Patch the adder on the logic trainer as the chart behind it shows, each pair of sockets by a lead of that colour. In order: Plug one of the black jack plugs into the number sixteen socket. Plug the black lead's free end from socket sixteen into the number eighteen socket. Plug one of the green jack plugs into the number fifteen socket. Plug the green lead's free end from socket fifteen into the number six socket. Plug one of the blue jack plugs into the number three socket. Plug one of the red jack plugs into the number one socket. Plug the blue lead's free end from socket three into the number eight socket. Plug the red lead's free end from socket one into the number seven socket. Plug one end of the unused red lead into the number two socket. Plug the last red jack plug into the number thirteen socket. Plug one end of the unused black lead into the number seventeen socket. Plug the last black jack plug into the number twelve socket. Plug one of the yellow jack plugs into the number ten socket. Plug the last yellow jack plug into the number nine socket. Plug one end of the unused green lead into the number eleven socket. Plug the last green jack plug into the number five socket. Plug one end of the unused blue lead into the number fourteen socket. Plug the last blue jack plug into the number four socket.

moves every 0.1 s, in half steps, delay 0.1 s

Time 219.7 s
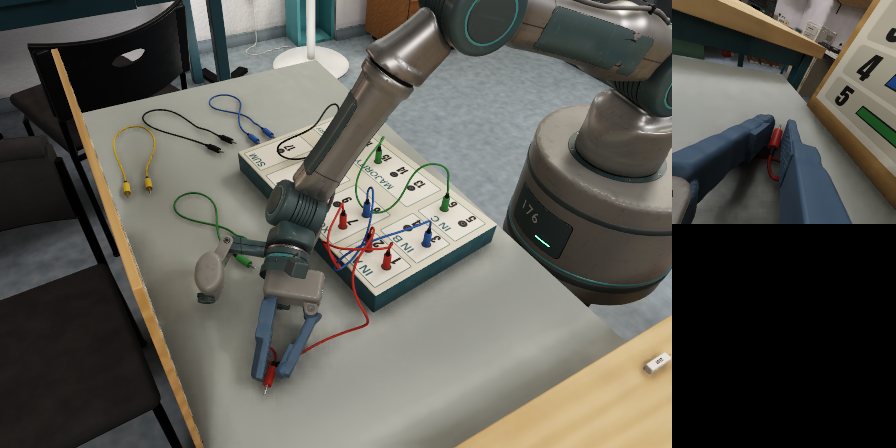C543 R477653339486535407401489511012e543556417

R502500500500500500494
R502500500502500500495
R502498500502500500495
R502494500
R502486500
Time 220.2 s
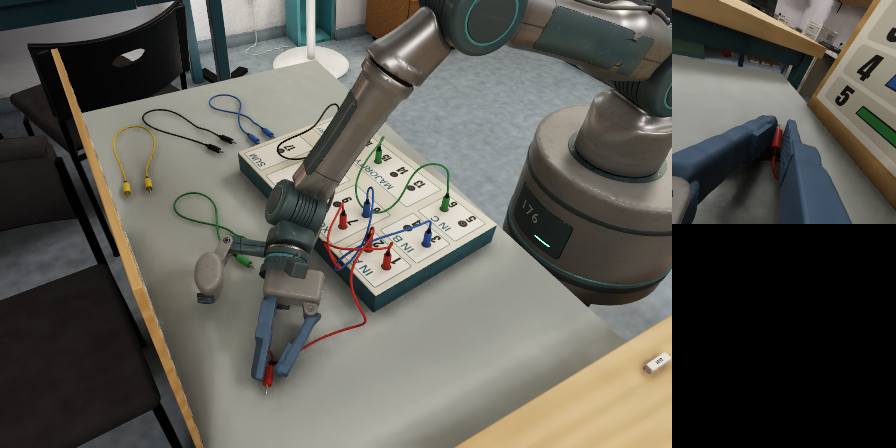C543 R477653339486536408401489510010e543556417

R502472500
R502460500
R502450500
R502454500
R502466500
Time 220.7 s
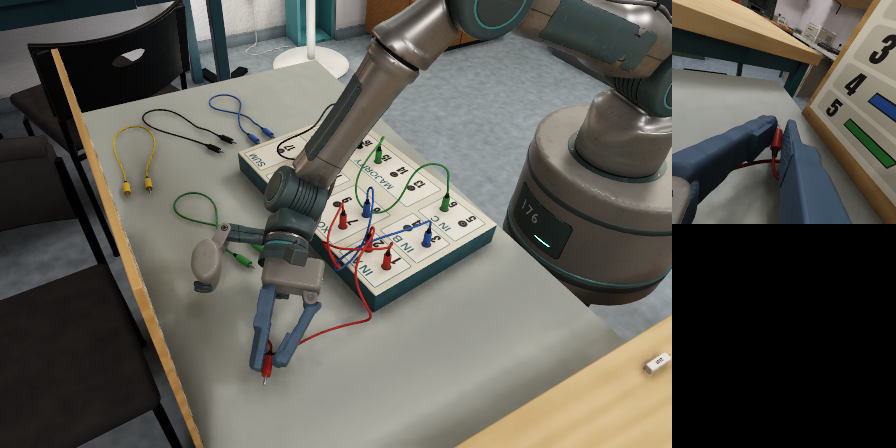C543 R477645339486536408401489511010e545551418

R502482500
hold
hold
hold
R502482500
R504464503
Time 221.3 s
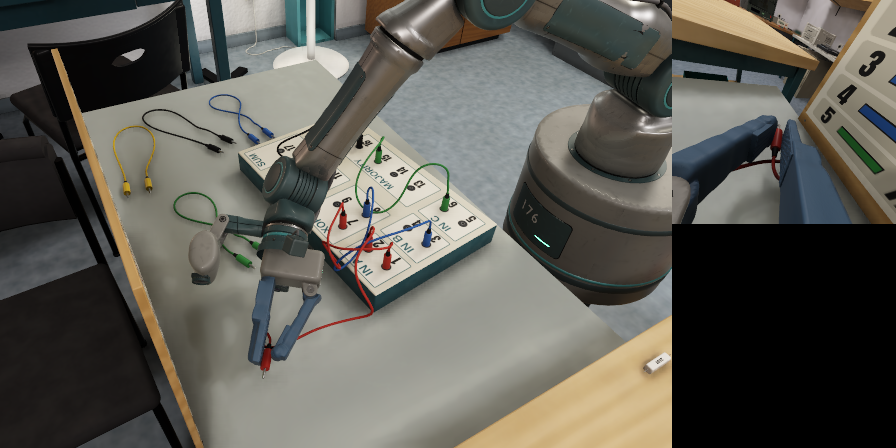C543 R477642339486536408401489510010e546548418

R509436507506500503500
R516416515513500506500
R532398527528498513500
R551398546542498518500
R572418564549496521500
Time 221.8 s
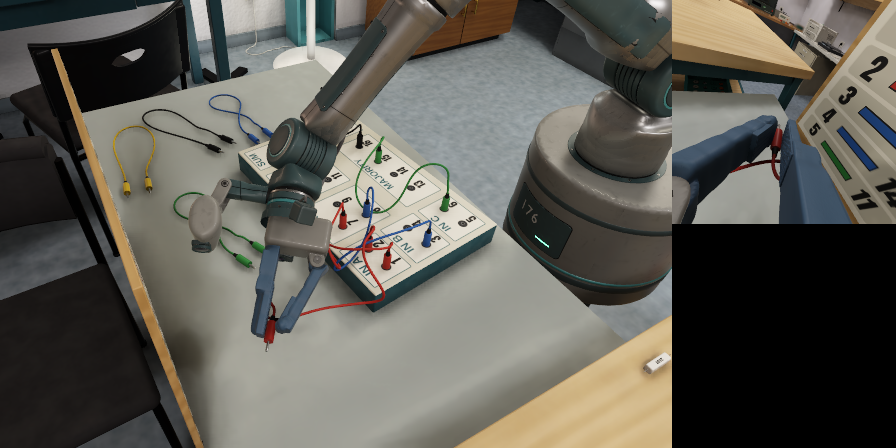C543 R480627341485543411402485509010e555532421

R589444580551494519500
R600476590552492516500
R603492595552492515500
R604504598552490514500
R602504601553490513500
